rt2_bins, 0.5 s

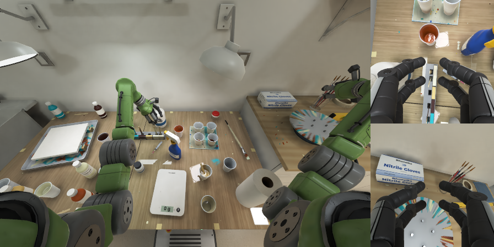R 625 -702 422, 79 -36 -50, -10 -88 47, 22, tips 18 -19 146, 18 19 146, -18 19 146, -18 -19 146. L 639 164 207, 7 -43 -90, -100 -5 -6, 22, tips 18 19 147, 18 -19 147, -18 -19 146, -18 19 147. Base. Head 0 48. Camera 113 -1 750, 67 0 -75, 0 -100 0

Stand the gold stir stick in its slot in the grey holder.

0 128 128 128 128 128 128 212 128 128 128 128 128 128 128 128 128 128 128 128 99 91 178 114 101 159 210 128 128 128 128 128 128 128 128 128 128 128 128 128 128 128 128 128
